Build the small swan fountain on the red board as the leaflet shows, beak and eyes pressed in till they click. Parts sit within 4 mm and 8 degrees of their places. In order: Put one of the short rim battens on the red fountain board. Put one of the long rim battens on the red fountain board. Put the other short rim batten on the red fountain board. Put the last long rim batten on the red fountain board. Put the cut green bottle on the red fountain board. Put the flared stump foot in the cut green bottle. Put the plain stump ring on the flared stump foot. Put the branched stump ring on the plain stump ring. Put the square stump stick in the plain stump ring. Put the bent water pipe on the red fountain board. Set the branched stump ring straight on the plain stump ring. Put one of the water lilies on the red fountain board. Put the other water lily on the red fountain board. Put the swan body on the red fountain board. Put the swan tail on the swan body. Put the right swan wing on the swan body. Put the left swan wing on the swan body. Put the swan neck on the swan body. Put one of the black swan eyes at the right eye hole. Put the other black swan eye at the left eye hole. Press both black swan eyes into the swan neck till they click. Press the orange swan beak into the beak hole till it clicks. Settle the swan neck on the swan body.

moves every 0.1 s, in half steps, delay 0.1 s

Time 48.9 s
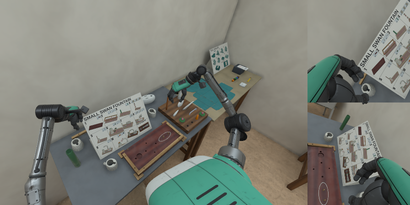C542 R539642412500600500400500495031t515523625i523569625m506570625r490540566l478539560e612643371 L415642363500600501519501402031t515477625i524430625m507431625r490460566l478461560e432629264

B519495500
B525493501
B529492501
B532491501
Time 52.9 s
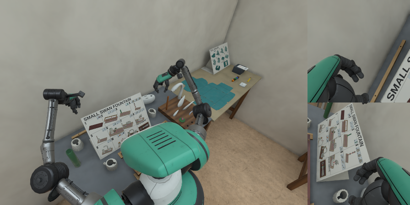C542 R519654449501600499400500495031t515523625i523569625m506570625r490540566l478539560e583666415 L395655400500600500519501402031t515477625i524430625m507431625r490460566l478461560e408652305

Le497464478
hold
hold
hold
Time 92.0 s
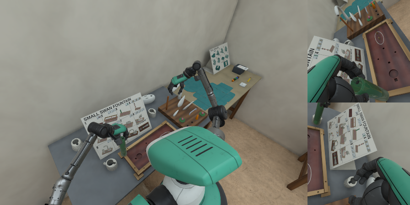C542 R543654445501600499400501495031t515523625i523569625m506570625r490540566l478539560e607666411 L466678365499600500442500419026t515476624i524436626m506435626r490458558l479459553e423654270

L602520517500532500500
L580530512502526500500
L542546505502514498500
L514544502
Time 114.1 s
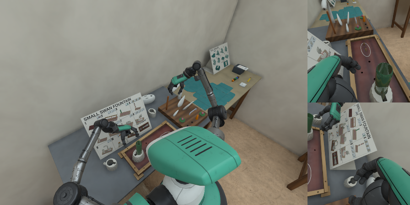C542 R543654445501600499400500495031t515523625i523569625m506570625r490540566l479539560e607666411 L473695378537588471439499420082t515502625i524405625m507405626r490460566l479461559e427669293

L464470513500462502500
L464470515500462504500
L464470515500462504500e493474472
L464470513502462502500e493472472
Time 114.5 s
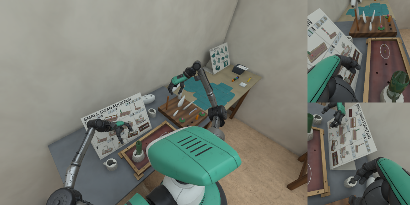C542 R543654445501600499400500495031t515523625i523569625m506570625r490540566l478539560e607666411 L465689382542589482465498406082t515502625i524405625m507405626r490460566l479461559e425666287

L466470513502464502500
L464472513500464504500
L464470513500462504500
L466470513500462504500
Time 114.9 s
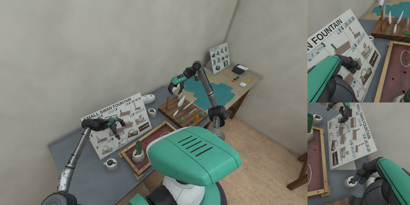C542 R543654445501600499400500495031t515523625i523569625m506570625r490540566l479539560e607666411 L457683385544590495492498400082t515502625i524405625m507405626r490460566l479461559e424660282

L466468513500464504500
L466468513500464504500
L466470515500462504500
L468470515500462504500
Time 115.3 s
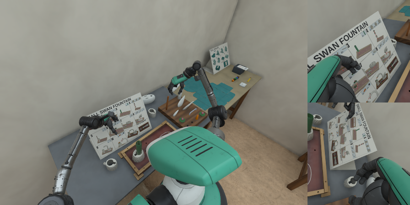C542 R543654445501600499400500495031t515523625i523569625m506570625r490540566l479539560e607666411 L450676389541591507521499402082t515502625i524405625m507405626r490460566l479461559e424655280

L468470515500462504500e504470496
L468470513500464504500e506466500
L466470513500464504500
L468470513500466504500
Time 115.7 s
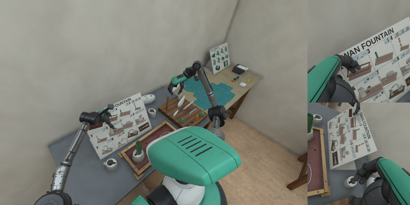C542 R542654445501600499400500495031t515523625i523569625m506570625r490540566l479539560e607666411 L442670392536592518547499412082t515502625i524405625m507405626r490460566l479461559e425649279

L474476511500470502500
L482484508500478502500
hold
hold
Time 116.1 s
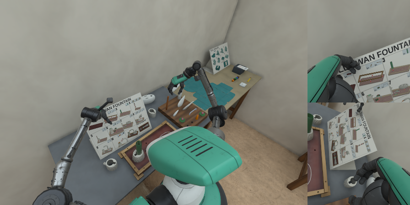C542 R543655445501600499400501495031t515523625i523569625m506570625r490540566l479539560e607666411 L437665395530592525563500423082t515502625i524405625m507405626r490460566l479461559e426645281

hold
hold
B499497500
B498491500
B497484500
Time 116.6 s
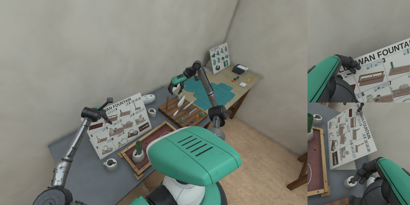C542 R543654445501600499400501495031t515523625i523569625m506570625r490540566l479539560e608666411 L437665395530592525563500423082t515502625i524405625m507405626r490460566l479461559e427645282

B496478500
B495472500
B495467500
B494462501
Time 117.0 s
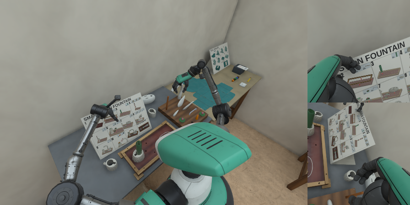C542 R552654451501600499400501495031t515523625i523569625m506570625r490540566l479539560e616666416 L447665401530592525563500423082t515502625i524405625m507405626r490460566l479461559e434645287

B492457501
B491453501
B491450500
B491447500
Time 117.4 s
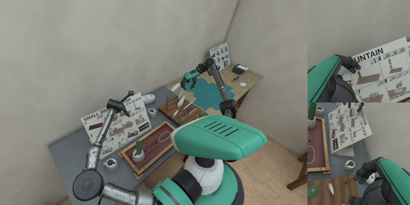C542 R568654462501600499400501495031t515523625i523569625m506570625r490540566l479539560e631666426 L463665411530592525564500423082t515502625i524405625m507405626r490460566l479461559e450645297

B491445501
B490444501
B490443500
B490444500
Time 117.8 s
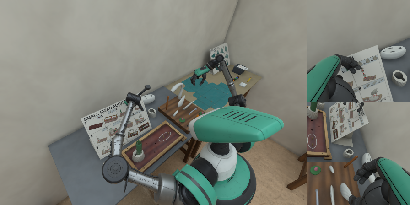C542 R588655476501600499400501495031t515523625i523569625m506570625r490540566l479539560e651666440 L483665425530592525564500423082t515502625i524405625m507405626r490460566l479461559e470645310

B490445501
B491446501
B491449501
B491452500
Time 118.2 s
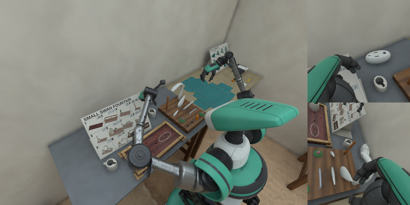C542 R609654489500600499400500494031t515523625i523569625m506570625r490540566l479539560e671666454 L503665438530592525564501423082t515502625i524405625m507405626r490460566l479461559e491645323

B492456500
B494461500
B494466500
B495471501
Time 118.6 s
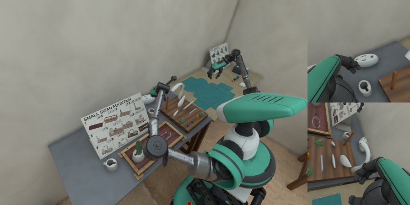C542 R624654500500600499400500494031t515523625i523569625m506570625r490540566l479539560e687666464 L519665449529592525564501423082t515502625i524405625m507405626r490460566l479461559e507645334

B496477501
B497483500
B498489500
hold
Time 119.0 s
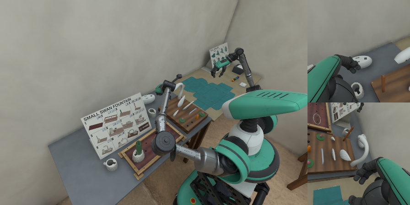C542 R632655505500600499400500494031t515523625i523569625m506570625r490540566l479539560e696666470 L527665454529592525564500423082t515502625i524405625m507405626r490460566l479461559e516645340

hold
hold
hold
hold
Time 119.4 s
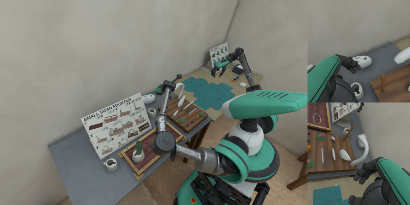C542 R632654505501600499400501494031t515523625i523569625m506570625r490540566l479539560e697666471 L527665453530592525564500423082t515502625i524405625m507405626r490460566l479461559e517645340

hold
hold
hold
L490518502500490500500t500501500i500501500
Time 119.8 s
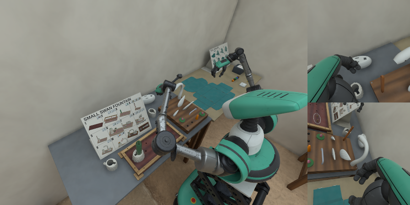C542 R632654505501600499400500494031t515523625i523569625m506570625r490540566l479539560e697666471 L527665454530592525564500423082t515502625i524405625m507405626r490460566l479461559e517645340

L480536509498478500500t500496501i500503501m500502500
L474552513498470500500t500499500i500501500m500500499
L470560515498466502500t500497500i500502500m500501499
L468564515498466502500t500493500i499503500m500503500r500499498l500499498
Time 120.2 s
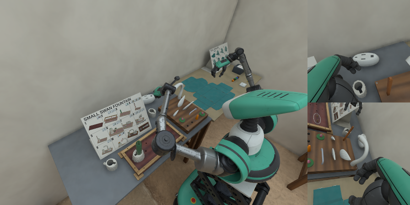C542 R632654505501600499400500494031t515523625i523569625m506570625r490540566l479539560e697666471 L522674456525592529576500435078t515500625i524407626m507406625r490460566l479461559e517646342

L466564513498464502500t500501499i500499500m500499500r500500501l500499500e503510520
L466566513498464502500r500500501l500500501e505510528
L468564515498464502500e507512534
L468564515498462502500e509514538
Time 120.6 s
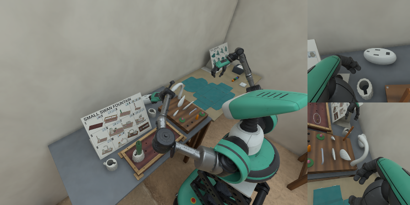C542 R632654505501600499400501494031t515523625i523569625m506570625r490540566l479539560e697666471 L514688459516593533591500458079t515500624i524406626m507405625r490460566l479461559e517649347

L468564515498464502500t500501500e511518542
L468564515498464502500e513522544
L470566513498468502500e513524542
L482566508498480500500e509526530
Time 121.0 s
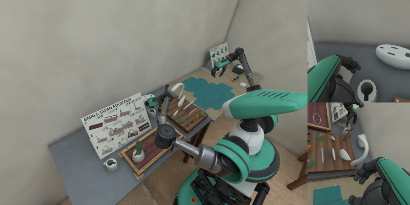C542 R632654505501600499400500494031t515523625i523569625m506570625r490540566l479539560e697666471 L507703463506594534599500484081t515501624i524406625m507405625r490460566l479461560e520652355

L492558504500490500500e504524516
L498534500
hold
L502500498
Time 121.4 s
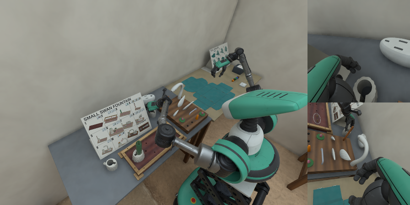C542 R632654505501600499400501494031t515523625i523569625m506570625r490540566l479539560e697666471 L505713464503594534600500491081t515501624i524406625m507405625r490460566l479461560e521657360

hold
hold
hold
L500516500
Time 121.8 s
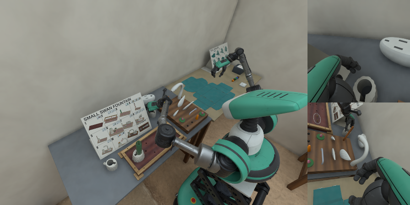C542 R632655505501600499400500494031t515523625i523569625m506570625r490540566l479539560e697666471 L505713464503594534600500491081t515501624i524406625m507405625r490460566l479461560e521657360

L500534502
L500542502
L500536502
L500522500
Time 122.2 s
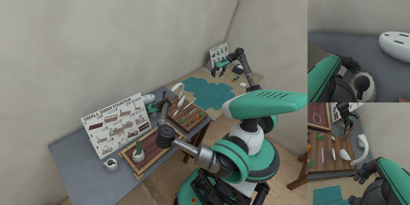C542 R632654505501600499400501494031t515523625i523569625m506570625r490540566l479539560e697666471 L505720464503594534600500491081t515501624i524406625m507405625r490460566l479461560e521660361

hold
hold
Lt500496500i500502500m500503500
Lt500494500i500505500m500505500
Lt500494500m500505500
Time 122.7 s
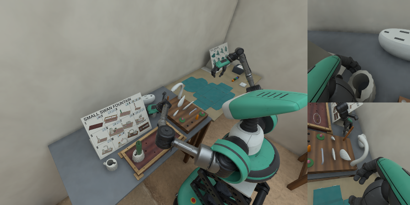C542 R632654505501600499400500494031t515523625i523569625m506570625r490540566l479539560e697666471 L505722464503594534600500491078t515500624i524407625m507406625r490460566l479461560e521662361

Lt500494500i500505500m500505500
Lt500494500i500505500m500505500
Lt500494500i500505500m500505500
Lt500495500i500505500m500505500
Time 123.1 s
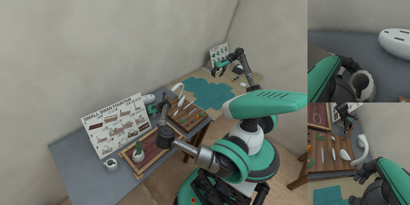C542 R632654505501600499400500494031t515523625i523569625m506570625r490540566l479539560e697666471 L505722464503594534600500491064t515493624i524413625m507413625r490460566l479461560e521662361

Lt500501500i500505500m500505500
Lt500501500i500499500m500505500
Lt500498500i499500500m499500500
Lt500491500i500501500m500501500r500500499l500500499
Lt501486500i500505500m500503500r500500497l500500497
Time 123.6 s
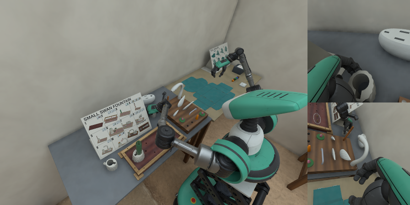C542 R632654505501600499400500494031t515523625i523569625m506570625r490540566l479539560e697666471 L505722464503594534600500491062t515493624i524415625m506417625r490460566l479461560e521662361

Lt501485499i500507500m500505499l501500497
L500498500m500506499r500500497
L500490498i499508500m500507499r500500497l501499497
L504468490500504500500
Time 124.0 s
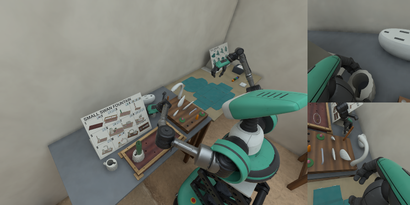C542 R632654505501600499400500494031t515523625i523569625m506570625r490540566l479539560e697666471 L505721464503594534600500491058t515489624i524415626m506417625r491460563l479461557e521662361

L509448476500510500500t501487499r500500497e487468468
L521444447500522500500r500500497l500500498
L532454421500532500500
L538462407500536500500r499500497l500500498
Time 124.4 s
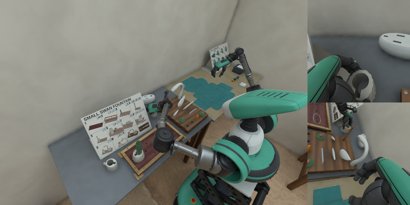C542 R632655505500600499400500494031t515523625i523569625m506570625r490540566l479539560e697666471 L508712456507594534598500479058t515490624i524415626m506417625r491460560l479460554e518657353

L537464405500538498500e483486382
L538466407500540498500e493490384
L540466407500540500500r500499499l500499499e503494386
L536466409498540500500e511502390
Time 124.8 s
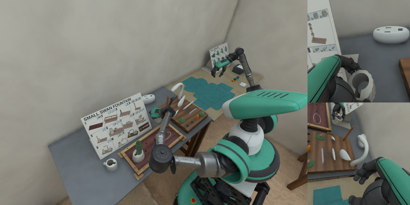C542 R632655505500600499400500494031t515523625i523569625m506570625r490540566l479539560e697666471 L517704435516594531588501453058t515490624i524415626m506417625r490460558l479460552e514654328

L528464411498540498500
L520464413500540498500r500499499l500499499
L512464418500540498500
L502464422500540500500
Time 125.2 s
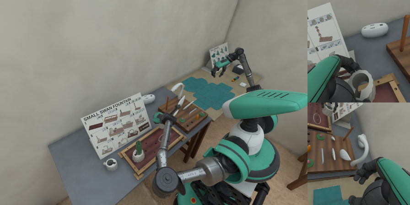C542 R632654505500600499400500494031t515523625i523569625m506570625r490540566l479539560e697666471 L523697416524594525571501429058t515490624i524415626m506417625r490459557l478459551e518656304

L494466426498538500500r500498499
L484466430498538498500
L474466433500540498500
L464464437500540498500
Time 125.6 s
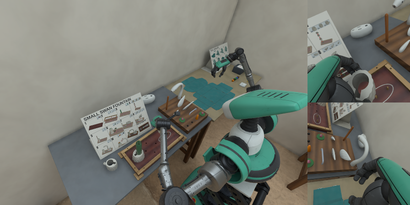C542 R632654505500600499400500494031t515523625i523569625m506570625r490540566l479539560e697666471 L521690400530594517548500412058t515490624i524415626m506417625r490457556l478458551e525659288

L456464441500540500500
L449464445500540500500
L441464448500538500500
L435464450500538500500
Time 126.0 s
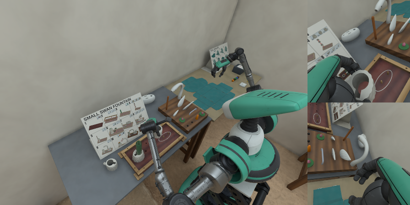C542 R632654505500600499400500494031t515523625i523569625m506570625r490540566l479539560e697666471 L511682387533594508521501402058t515490624i524415626m506417625r490457556l478458551e528660284

L431464452500540500500
L429466454498540498500
L429466454498538500500
Re500502500 L431468456498538500500e473472555
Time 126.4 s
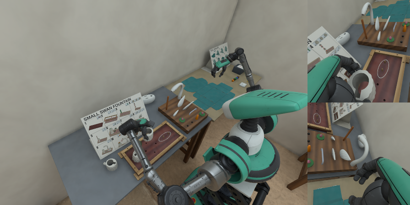C542 R632654505501600499400500494031t515523625i523569625m506570625r490540566l479539560e697666471 L497675376534594498492501400058t515490624i524415626m506417625r490457556l478458551e524658290

L437474458500536500500e476470557
L455504471500524500500
L478536485498512500500
L492532494
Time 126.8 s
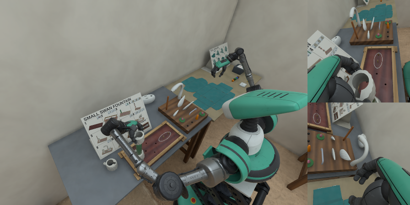C542 R632654505501600499400500494031t515523625i523569625m506570625r490540566l479539560e697666471 L485673368533594491471501404058t515490624i524415626m506417625r490457556l478458551e520653299

L498512498498502502500
hold
hold
Ll501501502
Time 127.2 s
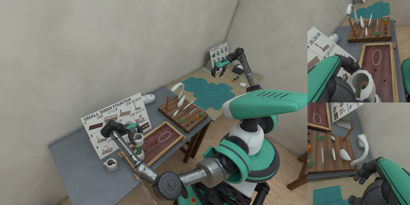C542 R632654505501600499400500494031t515523625i523569625m506570625r490540566l479539560e697666471 L485676368532594490469500405058t515490624i524415626m506417625r490457556l478458551e520654300

hold
hold
Ll501501501
hold
Ll501501501
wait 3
L500500498502498500500
L498502498502496500500
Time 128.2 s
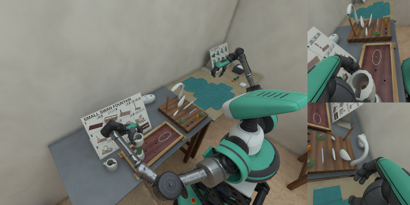C542 R632654505501600499400501494031t515523625i523569625m506570625r490540566l479539560e697666471 L485676368532594490469500405058t515490624i524415626m506417625r490457556l479461553e520654300

L498504498
L500506498
L500510498
L500512500
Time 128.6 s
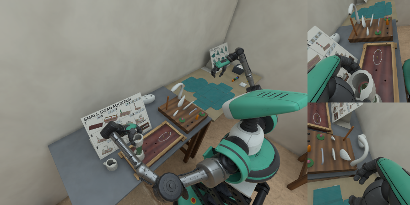C542 R632654505501600499400500494031t515523625i523569625m506570625r490540566l479539560e697666471 L484678368532594491471501404058t515490624i524415626m506417625r490457556l479461553e520655299

L502514500
L502518500
L500530500
L500544500
